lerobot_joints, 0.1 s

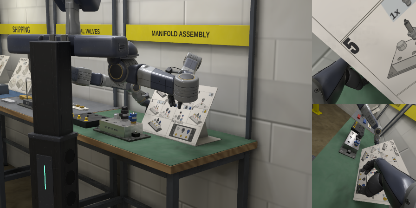R joints 94 82 -78 110 109 -75 -40, 373 -315 199, -1 0 -100, 59 81 0, 43, tips 15 18 124, 24 75 125, 6 76 125, -10 40 66, -22 39 59. L joints -3 74 -91 25 84 -39 0, 707 -15 20, 0 0 -100, -87 49 0, 15, tips 15 -32 123, 24 -62 125, 6 -63 124, -10 -40 60, -21 -40 54. Torso joints 662. Base. Camera -1443 -1138 571, 88 45 -18, 45 -89 0
{"right_j1.pos": 94.1, "right_j2.pos": 81.8, "right_j3.pos": -78.4, "right_j4.pos": 109.6, "right_j5.pos": 109.3, "right_j6.pos": -75.0, "right_j7.pos": -39.7, "right_grip.pos": 45, "right_thumb_x.pos": 15.0, "right_thumb_y.pos": 17.8, "right_thumb_z.pos": 124.2, "right_index_x.pos": 23.9, "right_index_y.pos": 75.3, "right_index_z.pos": 125.2, "right_middle_x.pos": 6.2, "right_middle_y.pos": 75.7, "right_middle_z.pos": 125.4, "right_ring_x.pos": -9.9, "right_ring_y.pos": 39.9, "right_ring_z.pos": 66.1, "right_little_x.pos": -21.7, "right_little_y.pos": 38.9, "right_little_z.pos": 59.2, "left_j1.pos": -3.1, "left_j2.pos": 74.3, "left_j3.pos": -90.7, "left_j4.pos": 25.3, "left_j5.pos": 84.1, "left_j6.pos": -38.6, "left_j7.pos": -0.5, "left_grip.pos": 16, "left_thumb_x.pos": 15.2, "left_thumb_y.pos": -32.1, "left_thumb_z.pos": 123.4, "left_index_x.pos": 24.1, "left_index_y.pos": -62.2, "left_index_z.pos": 124.9, "left_middle_x.pos": 5.6, "left_middle_y.pos": -62.6, "left_middle_z.pos": 124.1, "left_ring_x.pos": -9.7, "left_ring_y.pos": -40.2, "left_ring_z.pos": 60.3, "left_little_x.pos": -21.0, "left_little_y.pos": -40.1, "left_little_z.pos": 54.4, "t1.pos": 662.1, "forward.pos": 0.0, "left.pos": 0.0, "turn_left.pos": 0.0}

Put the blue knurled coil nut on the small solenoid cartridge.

{"right_j1.pos": 94.2, "right_j2.pos": 81.8, "right_j3.pos": -78.4, "right_j4.pos": 109.7, "right_j5.pos": 109.3, "right_j6.pos": -75.0, "right_j7.pos": -39.7, "right_grip.pos": 44, "right_thumb_x.pos": 15.1, "right_thumb_y.pos": 17.9, "right_thumb_z.pos": 124.2, "right_index_x.pos": 23.9, "right_index_y.pos": 75.3, "right_index_z.pos": 125.1, "right_middle_x.pos": 6.2, "right_middle_y.pos": 75.6, "right_middle_z.pos": 125.3, "right_ring_x.pos": -10.0, "right_ring_y.pos": 39.9, "right_ring_z.pos": 65.6, "right_little_x.pos": -21.3, "right_little_y.pos": 38.6, "right_little_z.pos": 58.5, "left_j1.pos": -0.6, "left_j2.pos": 75.7, "left_j3.pos": -91.2, "left_j4.pos": 29.2, "left_j5.pos": 82.8, "left_j6.pos": -40.1, "left_j7.pos": 1.8, "left_grip.pos": 1, "left_thumb_x.pos": 16.3, "left_thumb_y.pos": -46.7, "left_thumb_z.pos": 118.9, "left_index_x.pos": 22.6, "left_index_y.pos": -54.1, "left_index_z.pos": 122.6, "left_middle_x.pos": 5.5, "left_middle_y.pos": -56.2, "left_middle_z.pos": 121.7, "left_ring_x.pos": -9.8, "left_ring_y.pos": -40.7, "left_ring_z.pos": 57.7, "left_little_x.pos": -21.0, "left_little_y.pos": -40.6, "left_little_z.pos": 52.7, "t1.pos": 662.1, "forward.pos": 0.1, "left.pos": 0.0, "turn_left.pos": 0.0}
